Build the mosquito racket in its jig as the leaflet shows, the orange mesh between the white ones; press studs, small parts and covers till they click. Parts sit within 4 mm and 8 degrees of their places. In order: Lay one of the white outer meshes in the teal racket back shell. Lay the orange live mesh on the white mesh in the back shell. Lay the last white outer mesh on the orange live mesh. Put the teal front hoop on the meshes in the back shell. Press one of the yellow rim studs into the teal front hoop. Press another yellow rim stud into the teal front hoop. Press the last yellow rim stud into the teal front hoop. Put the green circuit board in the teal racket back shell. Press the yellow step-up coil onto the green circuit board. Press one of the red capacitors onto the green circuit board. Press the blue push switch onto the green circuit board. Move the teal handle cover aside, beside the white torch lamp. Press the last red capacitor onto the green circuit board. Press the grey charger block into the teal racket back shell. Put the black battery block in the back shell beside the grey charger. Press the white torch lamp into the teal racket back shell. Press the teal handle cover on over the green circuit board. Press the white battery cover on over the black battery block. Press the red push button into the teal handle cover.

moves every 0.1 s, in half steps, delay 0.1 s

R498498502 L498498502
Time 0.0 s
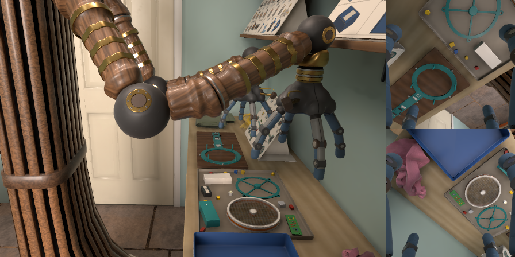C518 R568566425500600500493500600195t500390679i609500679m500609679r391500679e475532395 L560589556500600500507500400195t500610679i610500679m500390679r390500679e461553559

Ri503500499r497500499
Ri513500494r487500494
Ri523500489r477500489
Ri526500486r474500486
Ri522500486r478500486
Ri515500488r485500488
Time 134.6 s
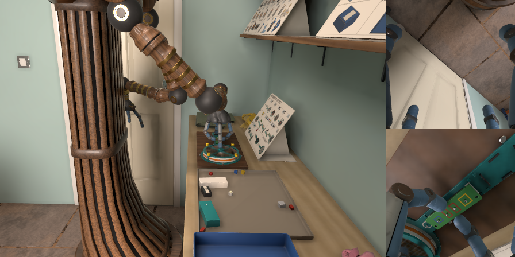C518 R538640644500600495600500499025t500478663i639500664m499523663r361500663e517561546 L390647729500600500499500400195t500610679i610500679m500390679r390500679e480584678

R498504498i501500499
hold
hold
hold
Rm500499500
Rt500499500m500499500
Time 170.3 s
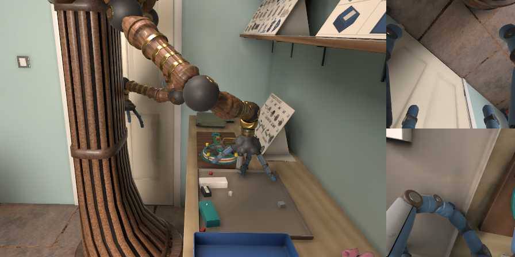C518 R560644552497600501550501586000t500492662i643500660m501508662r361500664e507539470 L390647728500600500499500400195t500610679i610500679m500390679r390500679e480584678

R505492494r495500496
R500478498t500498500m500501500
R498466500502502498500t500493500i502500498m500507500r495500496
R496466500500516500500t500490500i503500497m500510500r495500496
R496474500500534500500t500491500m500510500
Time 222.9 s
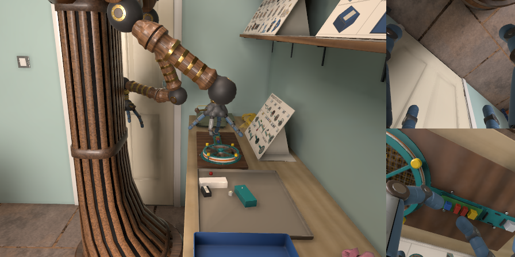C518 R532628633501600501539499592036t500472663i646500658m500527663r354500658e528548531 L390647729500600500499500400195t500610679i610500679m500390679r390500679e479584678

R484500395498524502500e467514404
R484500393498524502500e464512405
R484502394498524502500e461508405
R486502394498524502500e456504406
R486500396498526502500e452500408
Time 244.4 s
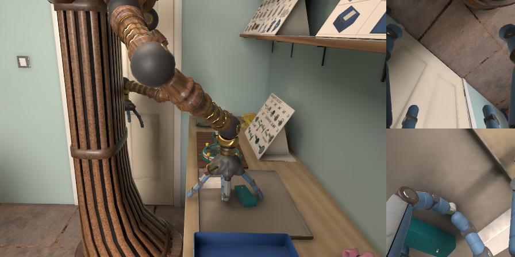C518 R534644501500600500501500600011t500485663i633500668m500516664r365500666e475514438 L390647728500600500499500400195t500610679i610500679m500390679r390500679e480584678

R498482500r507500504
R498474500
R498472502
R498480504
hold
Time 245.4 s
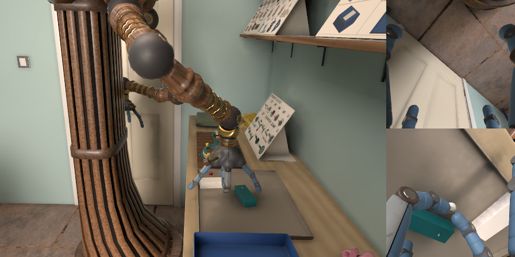C518 R534634502500600500502500600011t500485664i631500670m500516664r373500671e475509436 L390647728500600500499500400195t500610679i610500679m500390679r390500679e480584678

R500470589500524498500i508500494r495500497e536528522
R504486605498528498500i506500495r494500496
R504496607498528500500i505500496m500497498r495500496
R502498607500528498500r495500497
R500498607500528498500i505500496r496500497
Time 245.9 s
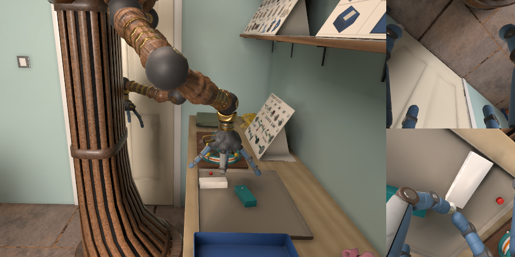C518 R535628527501600499525500597011t500485664i637500665m500516664r365500666e484517442 L390647728500600500499500400195t500610679i610500679m500390679r390500679e480584678

R502500607500528498500t500502498
R502500607498528498500i502500498r497500497
R502500607498528498500r494500495
R502500607498528496500
R502500605498528496500
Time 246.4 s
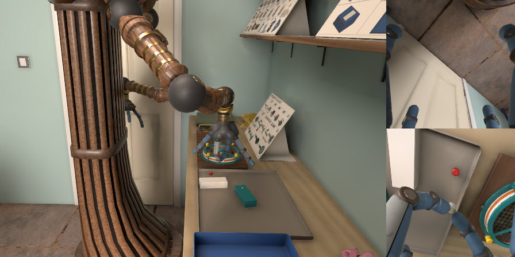C518 R536628556502600498551501586011t500485664i639500664m500516664r363500666e496536460 L390647728500600500499500400195t500610679i610500679m500390679r390500679e480584678

R502498605500528498500e542554587
R502498605500528498500
R502498605498526496500
R500500605498526496500
R500500605500528498500e527540602
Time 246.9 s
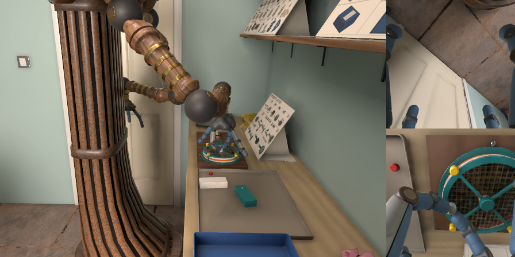C518 R537628585503600496572501569011t500485664i638500664m500516664r361500664e507552485 L390647728500600500499500400195t500610679i610500679m500390679r390500679e480584678

R502498605500528498500e524532603
R504498605500528496500e522526605
R502500605500528496500e518522605
R502504603500526496500e516516605
R502520591500526496500e507514593
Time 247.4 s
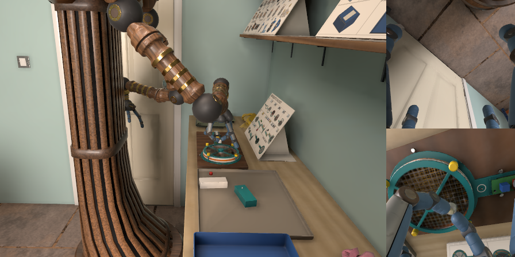C518 R538629614502600493588501547011t500485664i638500664m500516664r361500664e514561514 L390647729500600500499500400195t500610679i610500679m500390679r390500679e480584678

R500536572500524496500e500514574
R502540538502514496500
R501536510502506498500
R500520498
hold
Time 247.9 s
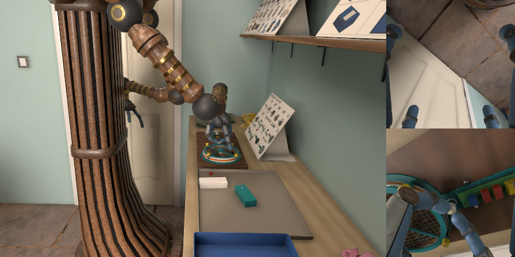C518 R538638627502600491595501533011t500485664i638500664m500516664r361500664e514564531 L390647729500600500499500400195t500610679i610500679m500390679r390500679e480584678

hold
hold
hold
hold
R498500496
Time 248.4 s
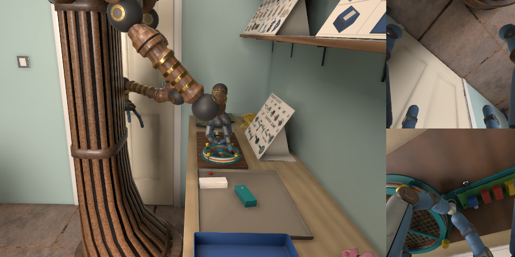C518 R538638627502600492594500533011t500485664i638500664m500516664r361500664e513564531 L390647729500600500499500400195t500610679i610500679m500390679r390500679e480584678

hold
R498498496
hold
hold
hold
R498502500
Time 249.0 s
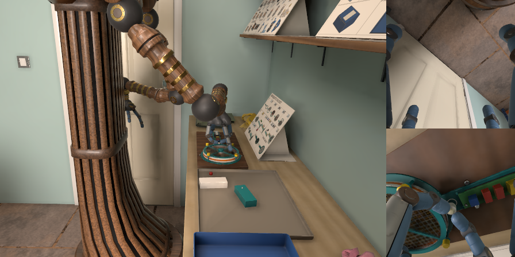C518 R538638627502600492594500533011t500485664i638500664m500516664r361500664e513565531 L390647729500600500499500400195t500610679i610500679m500390679r390500679e480584678

R500506500
R500508500
R498508500
R496508498
R498506498
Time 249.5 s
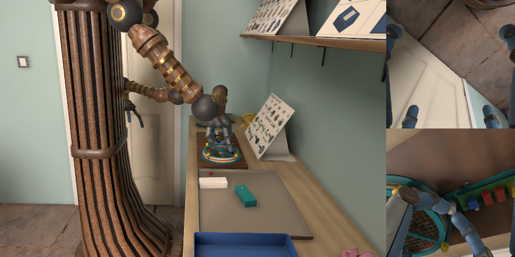C518 R538640627502600492594500533011t500485664i638500664m500516664r361500664e513565531 L390647729500600500499500400195t500610679i610500679m500390679r390500679e480584678

R498506498
R498506500
R498506500
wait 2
Rt500501500i502500498m500499500r498500498
Rt500500501i501500500m500499500r499500500
Rt500499500i501500500m500501500
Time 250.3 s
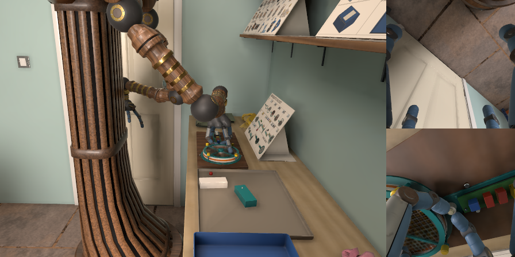C518 R538641627502600492594500533011t500485663i638500665m500516663r362500664e512565531 L390647729500600500499500400195t500610679i610500679m500390679r390500679e480584678

Rt500498500m500502500r499500499
Rt500497500m500503500r500500501
Rt500496501m500504501r499500500
Rt500495500m500504500r501500501
Rt500497500r499500500
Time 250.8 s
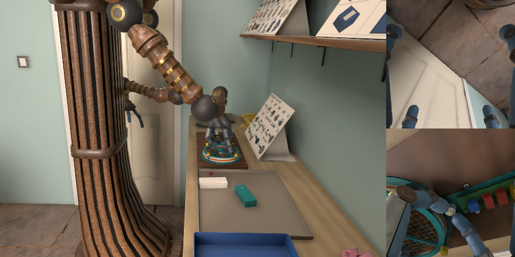C518 R538642627502600492594500533016t500482663i638500664m500518663r361500664e512565531 L390647729500600500499500400195t500610679i610500679m500390679r390500679e480584678

Rt500499500
hold
R498490498
R498476498
R499456490i503500498r498500498
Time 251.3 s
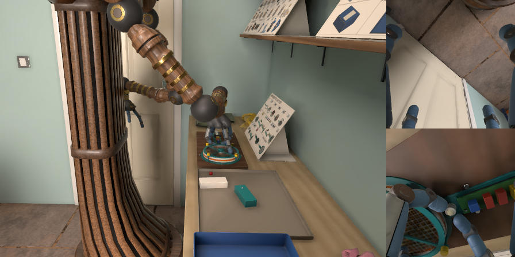C518 R538641627502600493594500533022t500479663i638500665m500521663r362500664e512565531 L390647729500600500499500400195t500610679i610500679m500390679r390500679e480584678

R501440472i506500495r495500496e511486473
R504444446502502500500t500495500i506500494m500505500r494500495e506486448
R509464421t500489500i506500495m500511500r495500496e490494426
R511484403502502502500t500488499m500512500r495500495e477502417
R510496396500504502500e472500414
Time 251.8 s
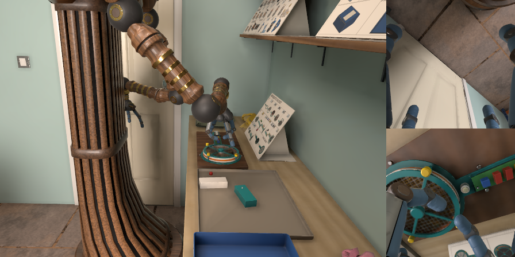C518 R540629617503600494595499532030t500475663i643500660m500525663r358500661e512563520 L390647729500600500499500400195t500610679i610500679m500390679r390500679e480584678

R510500396500504502500r497500497e469496416
R510500396t500499500r497500497e467494416
R512500397500502502500i501500499r497500497e465490418
R512500397500504502500r497500497e465486420
R512500395500504502500r497500497e463482421
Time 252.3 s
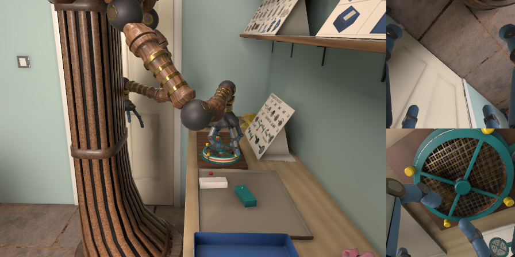C518 R543628589502600496595499530047t500467663i645500659m500533663r359500662e503563495 L390647729500600500499500400195t500610679i610500679m500390679r390500679e479584678

R510500396i502500498r494500494e460482425
R512498397500502502500e460478429
R510498398502504502500e458478431
R510500398e457476435
R512500399500504500500e456474441
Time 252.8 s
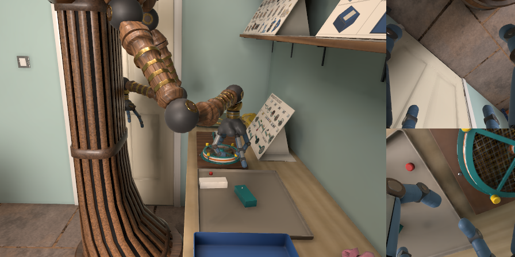C518 R546628561501600497596500527047t500467663i644500659m500533663r360500663e491557474 L390647728500600500499500400195t500610679i610500679m500390679r390500679e479584678

R512498399e458472443
R510498398502502502500e458472447
R510500398502504502500e457474451
R512500399e459472457
R511498401500502500500e460474461
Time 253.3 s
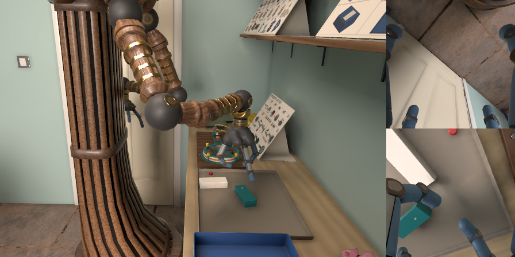C518 R550628533500600499597500525047t500467663i644500659m500533663r360500663e478550458 L390647728500600500499500400195t500610679i610500679m500390679r390500679e480584678

R511498401502502500500e462472463
R509506406502504500500e465478470
R508514414
R505526438500502500500
R504532468
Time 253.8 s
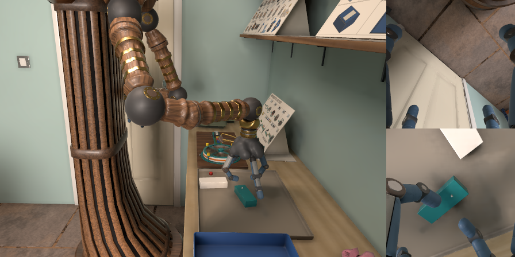C518 R553630507500600500597500523047t500467663i644500659m500533663r360500663e467544449 L390647728500600500499500400195t500610679i610500679m500390679r390500679e480584678

R501524492
R498510502
hold
R498498502
hold
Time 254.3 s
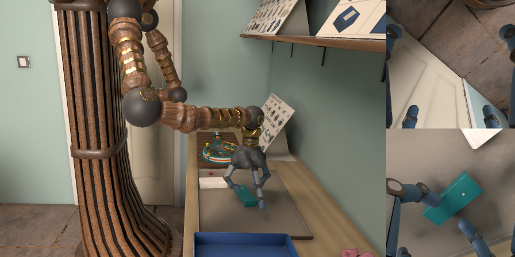C518 R554636502500600500598500522047t500467663i644500659m500533663r360500663e466545450 L390647728500600500499500400195t500610679i610500679m500390679r390500679e480584678

hold
hold
R498498504
hold
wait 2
R498514500
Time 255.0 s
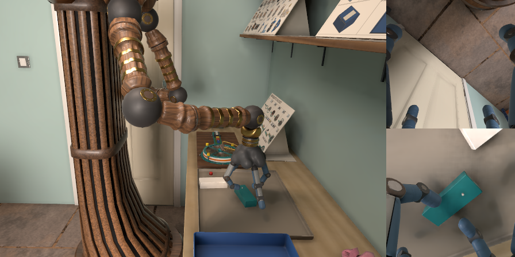C518 R554635503500600500598500522047t500467663i644500659m500533663r360500663e466545450 L390647728500600500499500400195t500610679i610500679m500390679r390500679e480584678

R498526500
R498524502
R500516502
R498508500
R498502500
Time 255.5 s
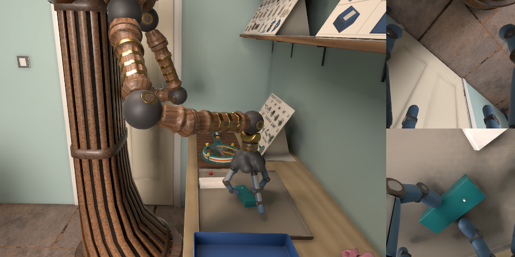C518 R554641503500600500598500522047t500467663i644500659m500533663r360500663e466547451 L390647728500600500499500400195t500610679i610500679m500390679r390500679e480584678

hold
Rt500502500i502500498m500497500
Rt500504500m500495500
Rm500495500
Rm500495500
Rm500499499
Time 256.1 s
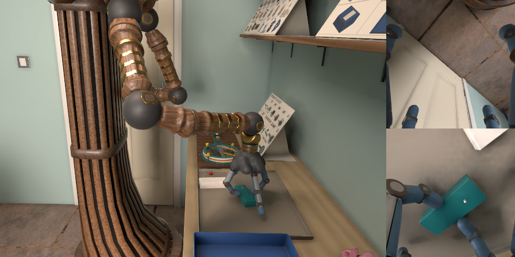C518 R554641503500600500598500522040t500470663i643500660m500530663r360500663e466547451 L390647728500600500499500400195t500610679i610500679m500390679r390500679e480584678

Rt500503499i501500499m500497498r496500497
Ri498500501r499500499
Ri497500502r501500500
Ri498500502r503500502
R498494502i501500500r506500504
R498490502r507500505
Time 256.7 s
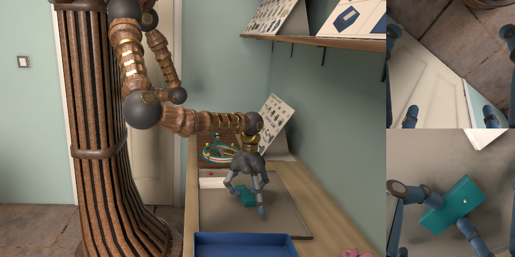C518 R553641503500600500598500522038t500471663i636500666m500529663r360500663e466547451 L390647728500600500499500400195t500610679i610500679m500390679r390500679e480584678

R498486500
R500482500i498500501m500497499r504500503
R500474500i496500503
R498470502t500502499i495500503
R496480502i495500503e505488493
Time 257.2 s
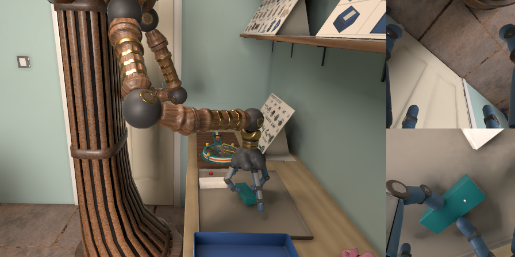C518 R554637503500600500598500522037t500471663i636500666m500528663r368500668e466546450 L390647728500600500499500400195t500610679i610500679m500390679r390500679e480584678

hold
hold
hold
R500470502
R499440508500498500500i501500500
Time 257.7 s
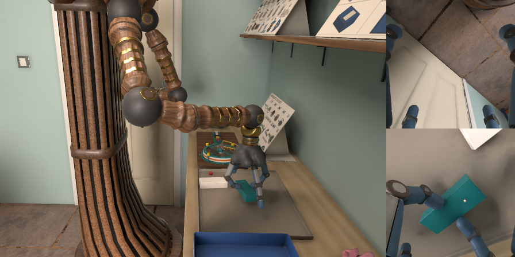C518 R553635503500600500598500522037t500472663i631500668m500528663r368500668e466544449 L390647728500600500499500400195t500610679i610500679m500390679r390500679e480584678

R495430530500484500500i502500499m500498499r499500499
R492436555500466500500i502500499r498500499
R491458579500452500500i502500499
R489482593500446502500i502500499r498500499e563480511
R489496599500444502500i502500499r499500499e570484520
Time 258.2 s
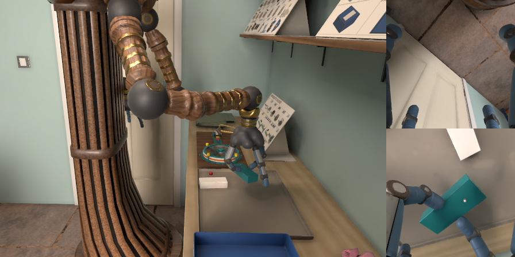C518 R552620513501600500590499544037t500472663i634500667m500529663r366500667e472538447 L390647728500600500499500400195t500610679i610500679m500390679r390500679e480584678

R489498597500442500500i501500499r499500499e569488526
R489498597502442500500i502500498e569490530
R487498597502444500500i503500498r499500499e570492536
R487498597500444500500i501500499r499500499e572492542
R489498597500444500500e573492549
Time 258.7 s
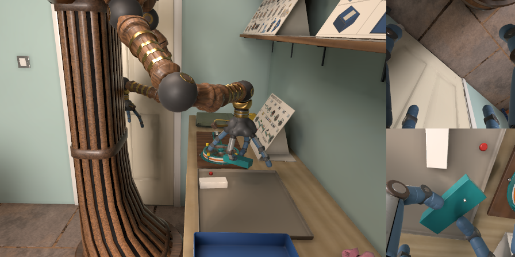C518 R550619540500600500554500584037t500472663i637500665m500529663r365500666e492534455 L390647728500600500499500400195t500610679i610500679m500390679r390500679e480584678

R489498595502444500500i500500499e574490555
R489498595502444500500i499500500
R487498597502444500500
R487498597502444500500
R487498595500444500500
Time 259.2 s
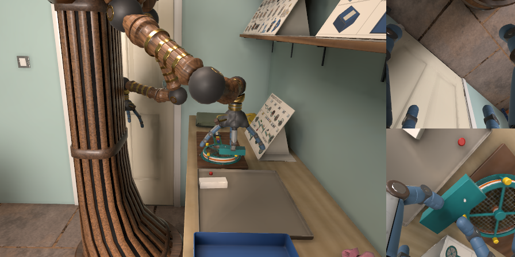C518 R547619567500600500502500600037t500472663i636500665m500529663r364500665e512532471 L390647728500600500499500400195t500610679i610500679m500390679r390500679e480584678

R489498595500444500500
R489498597502444500500e561484583
R489498595502444498500e557482585
R487498595502444498500e550484588
R487498595502444500500
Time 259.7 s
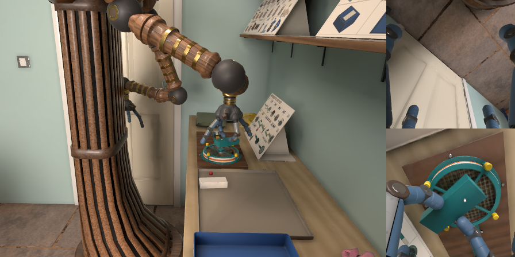C518 R544619594500600499449501586037t500472663i636500665m500529663r364500665e530528493 L390647729500600500499500400195t500610679i610500679m500390679r390500679e480584678

R487498595502444500500
R489498595502444500500
R489498595502444500500
R487498593502444498500e525480597
R487500593502444498500
